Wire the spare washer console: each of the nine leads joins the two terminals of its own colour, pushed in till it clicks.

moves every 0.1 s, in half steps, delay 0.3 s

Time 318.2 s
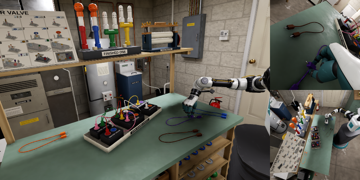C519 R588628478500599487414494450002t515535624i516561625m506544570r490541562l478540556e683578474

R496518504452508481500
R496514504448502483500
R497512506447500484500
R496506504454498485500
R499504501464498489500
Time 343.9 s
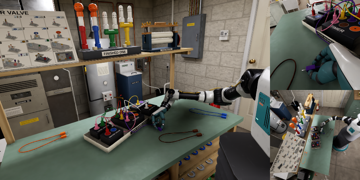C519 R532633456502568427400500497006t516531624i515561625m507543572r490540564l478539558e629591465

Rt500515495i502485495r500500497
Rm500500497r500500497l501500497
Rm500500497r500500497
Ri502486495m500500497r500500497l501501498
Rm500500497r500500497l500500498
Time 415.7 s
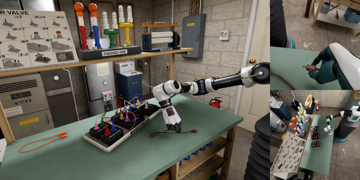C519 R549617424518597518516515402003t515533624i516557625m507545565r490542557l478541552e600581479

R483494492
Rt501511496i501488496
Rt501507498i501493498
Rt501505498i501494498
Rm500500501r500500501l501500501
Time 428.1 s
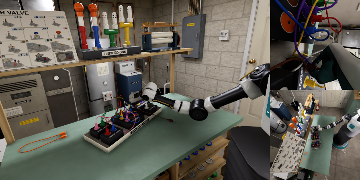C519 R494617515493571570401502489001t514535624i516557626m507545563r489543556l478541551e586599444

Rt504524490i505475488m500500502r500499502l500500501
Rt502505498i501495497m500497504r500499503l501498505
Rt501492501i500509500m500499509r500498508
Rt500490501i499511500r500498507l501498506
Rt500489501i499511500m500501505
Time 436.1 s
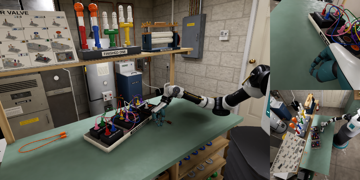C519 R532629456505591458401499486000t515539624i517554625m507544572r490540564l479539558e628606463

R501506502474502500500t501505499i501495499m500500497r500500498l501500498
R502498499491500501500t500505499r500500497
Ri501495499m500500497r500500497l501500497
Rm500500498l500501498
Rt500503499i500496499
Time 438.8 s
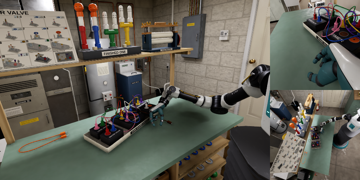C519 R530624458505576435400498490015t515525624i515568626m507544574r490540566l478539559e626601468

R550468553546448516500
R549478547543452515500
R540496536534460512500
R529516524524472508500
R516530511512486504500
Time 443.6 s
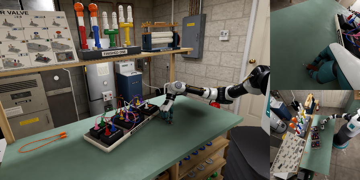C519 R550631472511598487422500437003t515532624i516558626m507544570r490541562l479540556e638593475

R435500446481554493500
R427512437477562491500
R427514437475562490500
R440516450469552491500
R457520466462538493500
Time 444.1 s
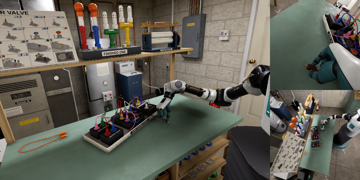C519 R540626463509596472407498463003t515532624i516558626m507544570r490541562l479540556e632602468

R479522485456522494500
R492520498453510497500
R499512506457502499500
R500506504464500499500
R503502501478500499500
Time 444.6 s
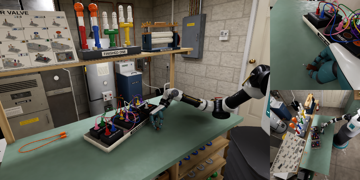C519 R528631453502584446400500496003t515532624i516558626m507544570r490541562l479540556e626609460

hold
hold
hold
hold
hold
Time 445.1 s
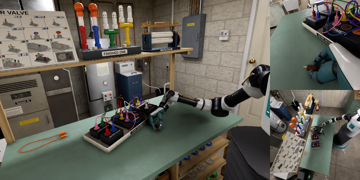C519 R528633454502568426400500497003t515532624i516558626m507544570r490541562l479540556e626607462

R501500497
hold
hold
R503498498
hold
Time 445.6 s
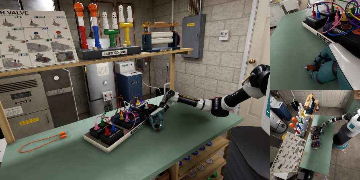C519 R528633454502568427400500497003t515532624i516558626m507544570r490541562l479540556e626607462

hold
R501498497t500508498i501491497m500500499
Rt501513496i503486495m500500497r500500498l500501498
Rt501515495i503484494r500500497
Rm500500497l501501498
Rm500500497r500501497l500501498
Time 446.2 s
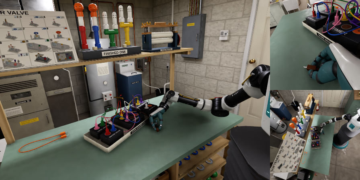C519 R528633454502568427400500497003t516532624i516557626m507544570r490541562l479540556e626607462

Rm500500497l500501498
hold
Rm500501498r499501498l500500498
hold
R501488497
R501470497501500502500
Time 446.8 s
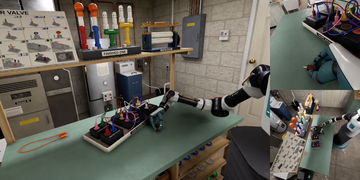C519 R528633454502568427400500497002t516533624i517557626m507544564r490542557l478542552e626607462

R496442500506496506500
R489412502513492509500
R480388506524486516500
R470370509534478524500
R463364512543472530500
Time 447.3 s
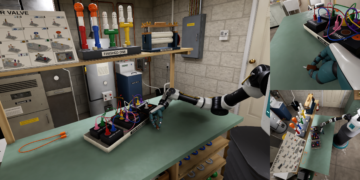C519 R528626454502570428400498495003t515533624i517557626m507545563r490543556l478541551e626606464

R457366515549468536500
R455378514552466538500
R455394514553466540500
R453416516556466540500
R456442516556464540500
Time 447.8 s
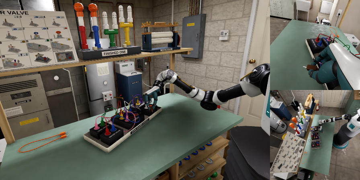C519 R518594459494591458408479468003t515533624i517557626m507545563r490543556l478541551e608595466

R456468516556464540500
R456492516556464540500
R454518517556464540500
R455542519556464540500
R458566520552466538500
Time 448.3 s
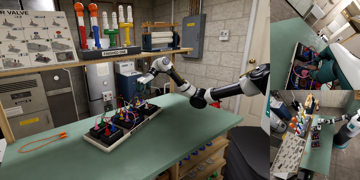C519 R506582465471596494428475435003t515533624i517557626m507545563r490543556l478541551e594590461

R463580516547470534500
R470584512536478527500
R479584508522486517500
R486572504510494508500
R491556501
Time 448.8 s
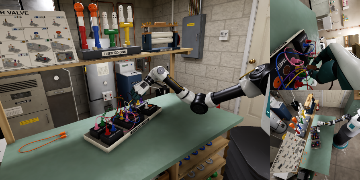C519 R494595471442579520456491411003t515533624i517557626m507545563r490543556l478541551e592596455

R496534500501500502500
hold
hold
hold
R501496497
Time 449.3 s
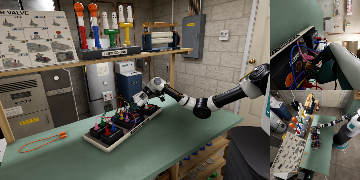C519 R491610472437574523460495408003t515533624i517557626m507545563r490543556l478541551e595601452

R501498497501500502500
R502506496500500507500
R505514497499500513500
R503516498
R502512499499500506500
R501510497
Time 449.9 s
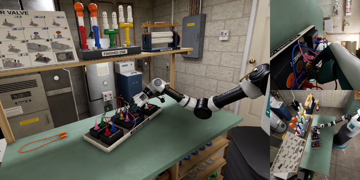C519 R491611472434572523460493408003t515533624i517557626m507545563r490543556l478541551e596602452

R502510499
R502506499
R502506499
hold
hold
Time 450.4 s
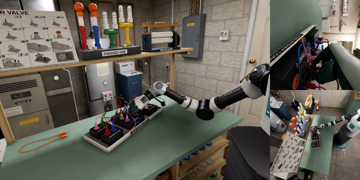C519 R491614472432569522461491409002t515533624i516557626m507545563r490543556l478541551e599604452

R502502499
hold
hold
Rt503522492i504476489l501500501
Rt505532485i507467482
R503506498t505533485i507466481
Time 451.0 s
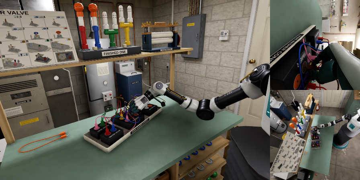C519 R491615472431569522461491408002t514534624i516557626m507545563r490543556l478541551e600604452

R504508500
R506512501t505533485
R504516502i507465481l500500499
R502518503
R503518505
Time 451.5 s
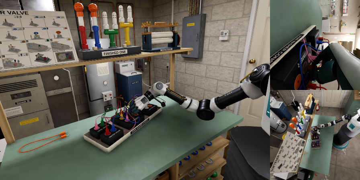C519 R491615472431569522461491408001t513535624i516557626m507545563r490543556l478541551e600604452

R503520505t506533484
R503522505
R503526505
R503528508i508462480
hold
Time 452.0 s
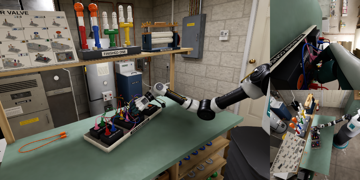C519 R492617473431569522461490408000t512536623i516558626m507545563r490543556l478541551e601605452

R502524506
hold
hold
hold
R501512502
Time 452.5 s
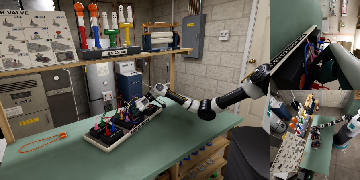C519 R492618473430568522461490408000t509539622i515560627m507545563r490543556l478541551e601605452

R500504500
R499498498
R501492497
R501492497
hold
hold
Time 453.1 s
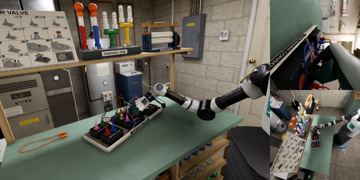C519 R492617473431569522461490408000t509539622i515560627m507545563r490543556l478541551e601605452

hold
Rt508527488i507463481m500500501r500500501l500500501
Rt506514495i503478491m500500503r500498503l501498502
R501496497t505498500i500497497m500497507r500498505l501498505
Rt505492502i500504499m499499505r500498508l501498507
Ri500506499m499499507
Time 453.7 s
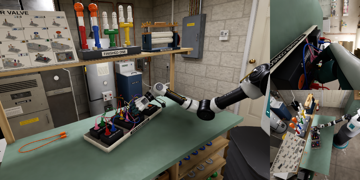C519 R492617473432570522461491408000t510538623i516560627m507545563r490543556l478541551e601605452

Rt503494501r500500504
Rt501498500i500505499r500500502l500500502
Ri499503500m500500502
Rt499501500
hold
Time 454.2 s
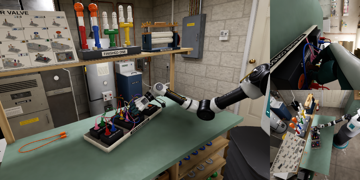C519 R492617473432570523461491408008t515530625i516563625m506543573r490540565l479539558e601605452

hold
hold
R501488497
R496474498i499500501
R494466499i499499501
R496470498
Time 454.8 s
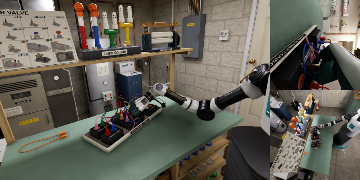C519 R492617473432570522461491408010t515530625i515566625m506543574r490540566l478539560e601605452

R501480497
R501490497
hold
Ri500500499
hold
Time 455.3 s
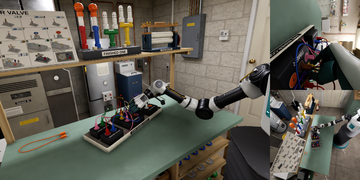C519 R491612473432570522461491408009t515530625i515564626m506543574r490540566l478539560e599603452

hold
Ri499502500
hold
R501494497
Ri499502501
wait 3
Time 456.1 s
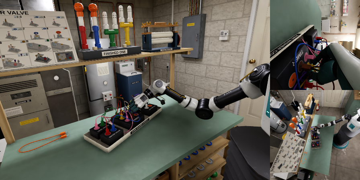C519 R491612473432570522461491408009t515530625i515563625m506543575r490540566l478539560e598603452

Rt500506500i500495500
Ri501494500
Rt500506500i501494500
Rt500501500i501494500
Rt500499500i500494500
Rt500504499i500496499
Rt501511497i501491497m500500498r500500498l501501498
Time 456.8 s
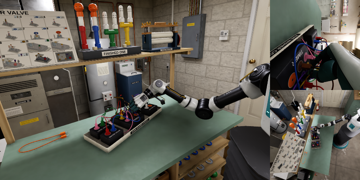C519 R491612473432570522461491408000t515535625i516558626m506543575r490540566l478539560e598603452

Rm500500497r500500497
Rt502510497i502492497m500500497l501500497
Rt502510497i502491496m500500497r500500497l501500497
Rm500500497r500500497
Rt501512497i501489496m500500497r500500497l500500498
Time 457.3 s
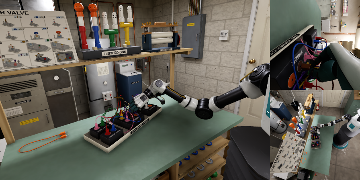C519 R491611473432570522461491408000t514537624i516554626m506543572r490540564l479540558e598603452

Rt501509497i501491497m500500497r500500497l500500498
Rm500500497l500500498
Rt502510497i502489496m500500497r500501497l500501498
R502500499t502509498i502490497m500500497l500501498
R502506499t502510497i502490496m500500497
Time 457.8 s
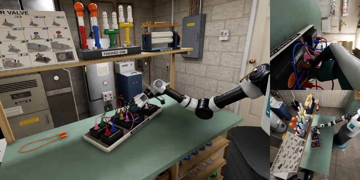C519 R491611473432570522461491408000t514538624i516555626m506544568r490540560l479539554e598603452

R503512501t502512496i502487495m500501498r500501499l500501499
R503518501t502515495i502485494m500501498l500501499
R504522502t503516494i503483493m500501499r500501499
R504524502501500497500t504518493i504481492r500501499
R503526505t504519493i504479491r500502499
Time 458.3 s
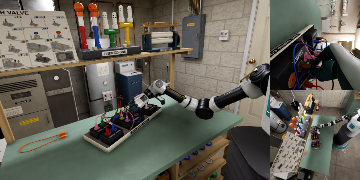C519 R491612473431569523461491408000t513539624i516555626m506544563r490541557l478541551e599603452

R503528505i504478491
R502522503
hold
hold
R500514500
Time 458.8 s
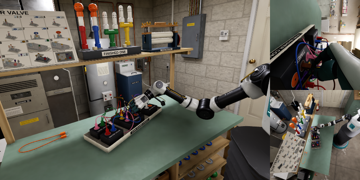C519 R491613473431568522461490408000t513541624i516556626m506545563r490543556l478541551e599603453

R501504497
R501496497
R500490496
R501490497
R502490496
Rt502514495i502484494
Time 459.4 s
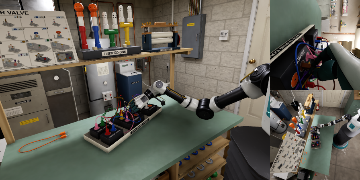C519 R491613473431569522461491409000t513540624i516556626m506545563r490543556l478541551e599603453

Rt501509497i501489496
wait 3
R502490496
R502488496
hold
hold
R503492498
